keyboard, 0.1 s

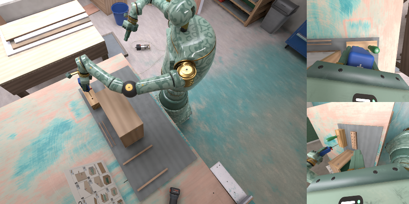R -163 866 932, -38 82 -42, 56 57 60, 0. L -413 925 572, -30 95 -11, -34 0 94, 42. Base. Camera 1183, 3 89 45, 100 -4 0

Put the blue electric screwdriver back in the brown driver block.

L> f4 s1 x10
